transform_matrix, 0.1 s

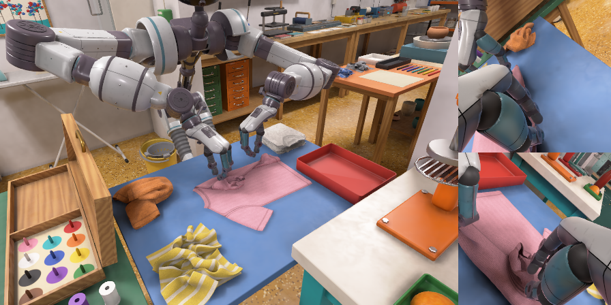R 657 -248 57, 5 0 -100, 95 31 5, 11, tips 21 42 153, 30 74 155, 6 74 155. L 609 -67 51, 8 1 -100, 0 100 1, 5, tips 21 -45 153, 30 -71 155, 6 -71 155. Base. Camera 1323 -623 585, -73 46 -51, 55 83 -5
right matrix: -0.309 0.950 0.050 0.657 0.951 0.309 0.002 -0.248 -0.014 0.048 -0.999 0.057; gripper: 0.011; thumb: 0.021 0.042 0.153; index: 0.030 0.074 0.155; middle: 0.006 0.074 0.155
left matrix: -0.997 -0.004 0.081 0.609 -0.004 1.000 0.005 -0.067 -0.081 0.005 -0.997 0.051; gripper: 0.005; thumb: 0.021 -0.045 0.153; index: 0.030 -0.071 0.155; middle: 0.006 -0.071 0.155
base: 0.000 0.000 0.000

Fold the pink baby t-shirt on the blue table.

right matrix: -0.309 0.950 0.050 0.657 0.951 0.310 0.002 -0.248 -0.014 0.048 -0.999 0.046; gripper: 0.012; thumb: 0.022 0.043 0.153; middle: 0.005 0.074 0.155
left gripper: 0.006; thumb: 0.022 -0.044 0.153
